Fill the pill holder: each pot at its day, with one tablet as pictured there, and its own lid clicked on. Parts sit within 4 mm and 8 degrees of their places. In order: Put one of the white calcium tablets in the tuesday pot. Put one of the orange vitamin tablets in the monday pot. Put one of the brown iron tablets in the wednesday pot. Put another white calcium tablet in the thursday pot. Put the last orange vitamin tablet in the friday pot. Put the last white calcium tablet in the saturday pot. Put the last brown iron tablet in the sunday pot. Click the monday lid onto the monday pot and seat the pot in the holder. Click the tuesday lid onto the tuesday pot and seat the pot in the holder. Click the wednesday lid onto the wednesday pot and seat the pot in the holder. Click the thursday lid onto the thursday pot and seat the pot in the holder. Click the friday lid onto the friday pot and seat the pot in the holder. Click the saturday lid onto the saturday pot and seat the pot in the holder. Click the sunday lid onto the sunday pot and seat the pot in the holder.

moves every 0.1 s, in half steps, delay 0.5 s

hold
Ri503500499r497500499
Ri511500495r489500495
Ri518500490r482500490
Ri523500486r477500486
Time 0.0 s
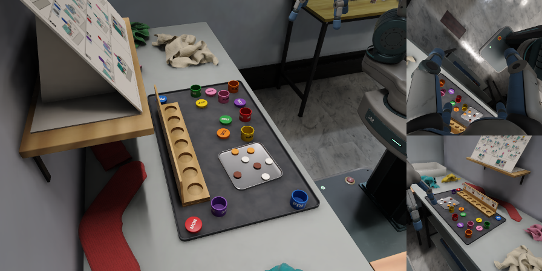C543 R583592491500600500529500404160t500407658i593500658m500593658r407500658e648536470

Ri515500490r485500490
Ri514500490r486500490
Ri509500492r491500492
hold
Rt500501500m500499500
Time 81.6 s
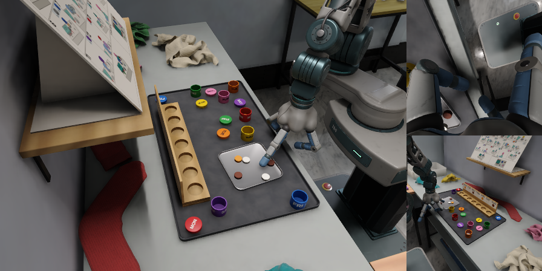C543 R555660410497600498568500426031t500475628i624500638m500525628r376500638e585539447

hold
hold
hold
R500494500
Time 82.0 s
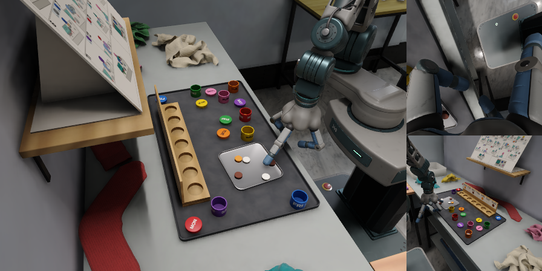C543 R557660410497600498568500426031t500475628i624500638m500525628r375500638e588539448

R499488502500496500500
R497486514500484500500
R495488529500470500500
R498494537500464500500
R500500536500464500500e521500517
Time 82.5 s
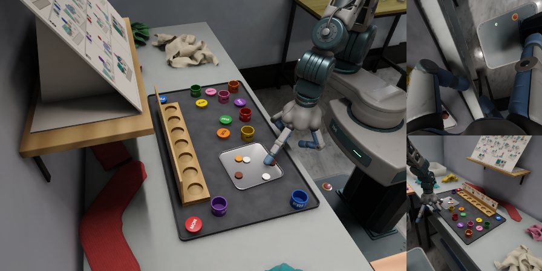C543 R558659411497600498568500426031t500475628i624500638m500525628r375500637e588539448

R507506526500478500500e519504507
R513510513e513504502
R510512503e504504497
R504510500e501504494
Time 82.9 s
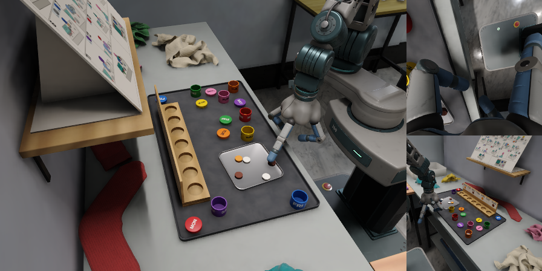C543 R557657415498600497578500437031t500475628i624500638m500525628r375500638e590538452

R498506499500500500500e496504494
R494502499
R487500494
R486500493
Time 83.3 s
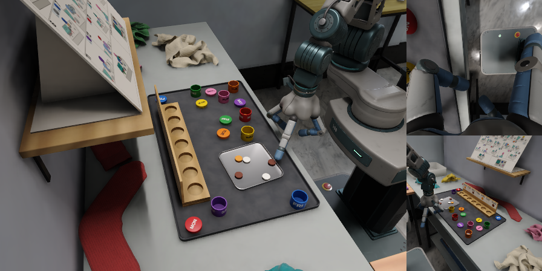C543 R559658419498600497585500448031t500475628i624500638m500525628r376500638e594538454

R481500493
R481502493
R485502495
R491502496
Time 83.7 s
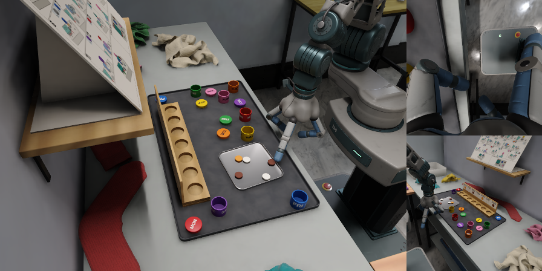C543 R558659419498600497586500448031t500475628i624500638m500525628r376500638e593539453

hold
R502504501
R509504504
R514502507
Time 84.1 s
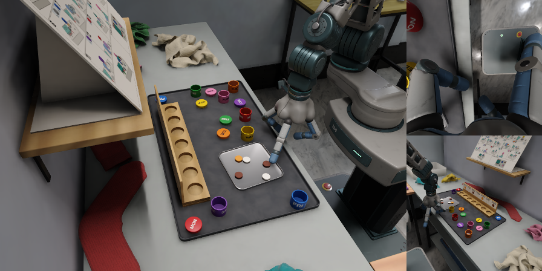C543 R555660417498600497585500448031t500475628i624500638m500525628r376500638e591539451

R517500506
R517500506
R517500506r499500499
R515500505
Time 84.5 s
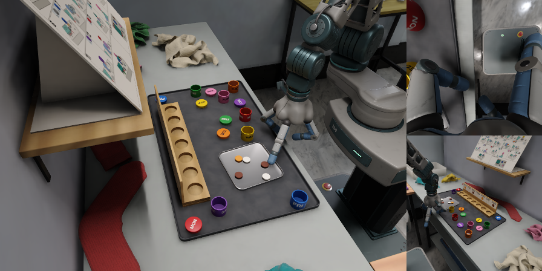C543 R554660417498600497585500448031t500475628i624500638m500525628r376500638e589540451

R509498504
R502494501
Rr502500502
hold
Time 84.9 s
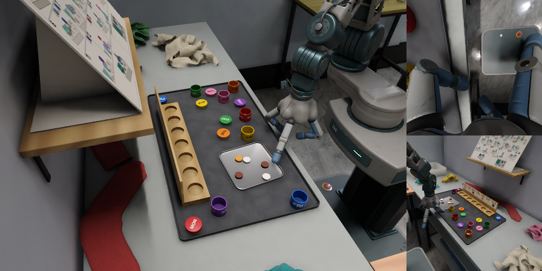C543 R558660419498600497585500448031t500475628i624500638m500525628r374500637e592539452

hold
R498484499500502500500
R495470493497506501500
R480464477496516503500
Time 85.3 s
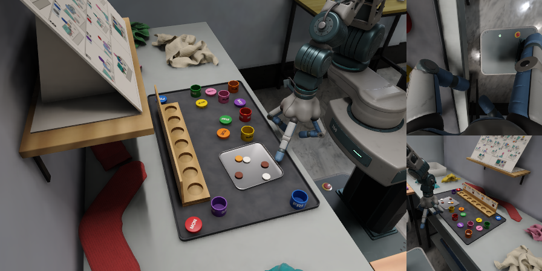C543 R559660419498600497585500448031t500475628i624500638m500525628r374500636e593539453

R466468461496528503500
R456476449499536502500
R451486445500538500500
R450494444500538500500
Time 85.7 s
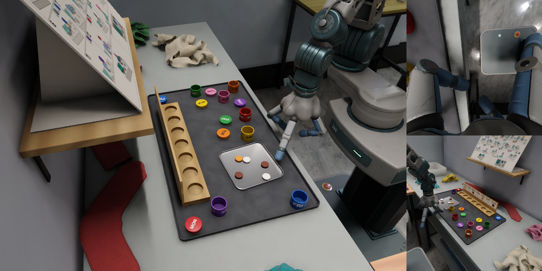C543 R559657419498600497585500447031t500475628i624500638m500525628r376500638e594538454

R448500443499536502500e461518456
R450504442499536502500
R452510443499538502500
R453520446499536502500
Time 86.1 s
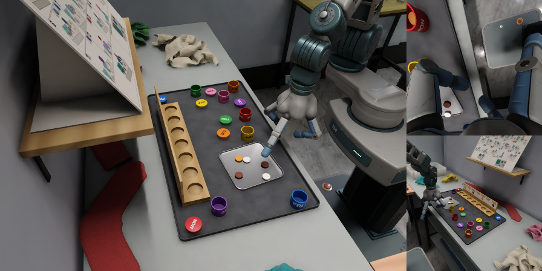C543 R552651410495600496572500430031t500475628i624500638m500525628r376500638e593538453

R459528453499534502500
R471532468498524499500
R482532482498514499500
R493522492
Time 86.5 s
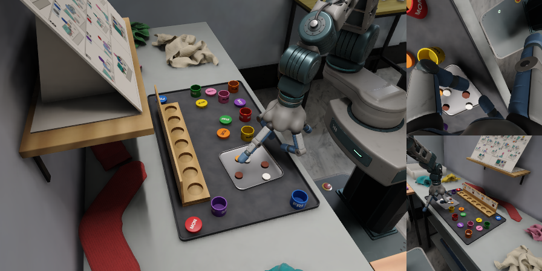C543 R541651398494600497550500413031t500475628i624500638m500525628r376500638e584542444

R499512497
hold
hold
hold
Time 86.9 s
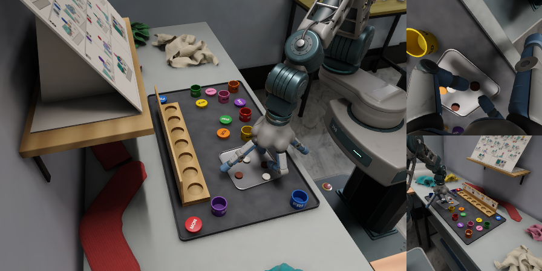C543 R533658390494600498530500405031t500475628i624500638m500525628r376500638e575547434

R502504501500492500500
R502508501500486500500
R502510501500490500500
R500508500
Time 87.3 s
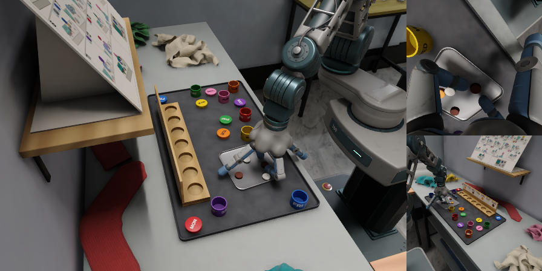C543 R533660389494600498529500404031t500475628i624500638m500525628r376500638e573548432

R500506500
R500504500
Rm500501500
hold
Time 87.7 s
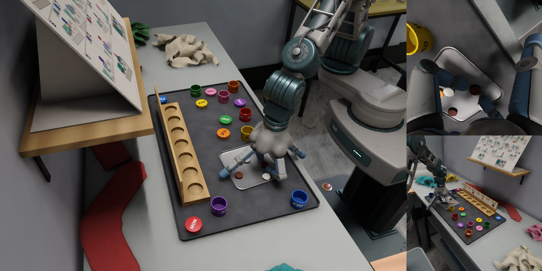C543 R533661389494600498535500406031t500475628i624500638m500525628r376500638e572549432

hold
Rt500504501m500496501
hold
Rt500504501m500496501
Rt500505500m500495500
Rt500505500m500495500
R500504500t500505500m500495500
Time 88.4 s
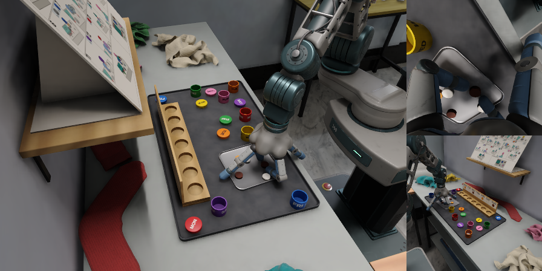C543 R533662389494600498535500406030t500475627i624500638m500525627r376500638e572549431

Rt500499500m500500499
Ri498500502m500500499r502500502
Rt500499499i497500503r503500503
Ri496500503r503500503
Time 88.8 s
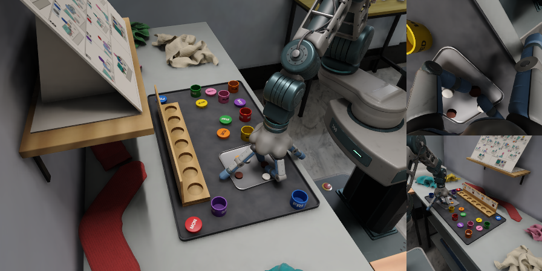C543 R533662389494600498535500406020t500481627i624500638m500520627r376500638e572549431

Rt500500501i496500503r503500502
R500500500
R500496500i494500505r503500502
R500492500i496500504r505500504
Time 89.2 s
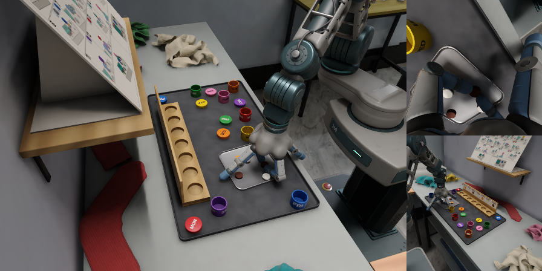C543 R533662389494600498535500406017t500482626i624500638m500518626r377500639e572549431

R500486500t500501499r503500503
R498484499i495500504r503500503
R500484500i498500502r502500502
R500488500
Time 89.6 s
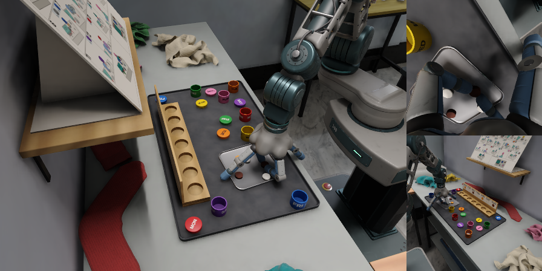C543 R533662389494600498535500406017t500482627i622500639m500518626r379500641e572549431

Ri499500501r500500499
R500498500i500500499r499500499
Ri501500499r501500500
Ri501500499m500500501r501500501
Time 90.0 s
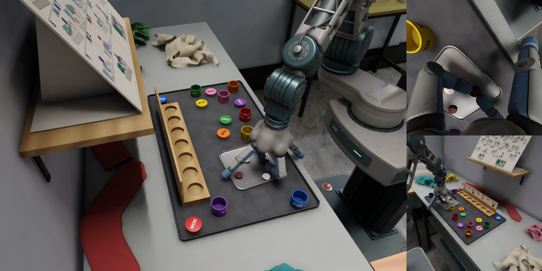C543 R533659389494600498535500406017t500482627i618500643m500518626r383500644e573548432

R500498500i498500502
R499488502
R497476505500498500500m500499499
R494462522500494500500i502500499
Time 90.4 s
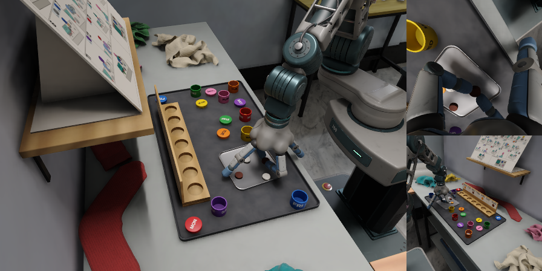C543 R533658389494600498535500406017t500482627i617500644m500518626r383500644e573547433

R487456540500490500500i503500497
R479464570500486500500
R470480592500482500500e519494552
R468500600502482501500
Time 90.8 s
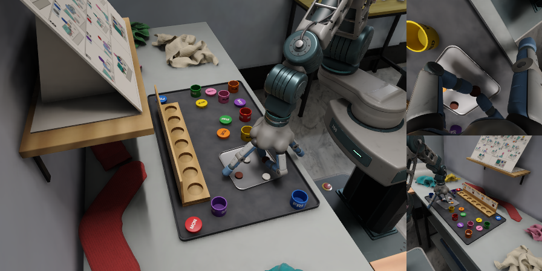C543 R533656389494600497535500406017t500482627i617500645m500519628r384500645e574547433

R472514593502484501500
R479524565500490500500
R487530540500494500500
R494522517
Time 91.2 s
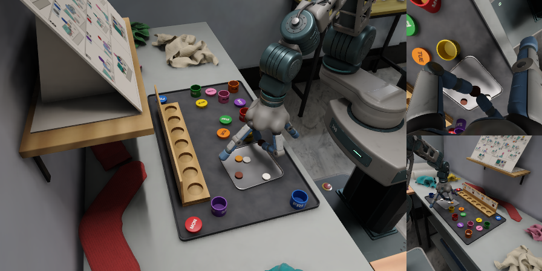C543 R529649400494600497543500410017t500482627i619500643m500518627r384500645e577543441

R497514505
hold
hold
hold
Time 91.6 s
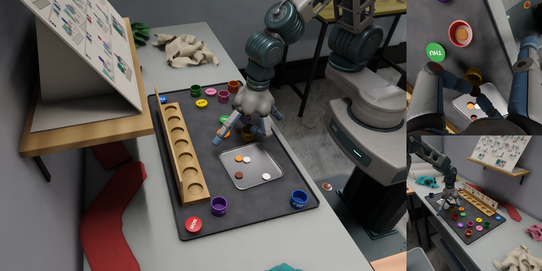C543 R524652417494600496552500415017t500482627i619500642m500518627r384500645e578544449

R501500498
R501500498500498500500
Rt500499500m500501500
Rt500496500m500504500
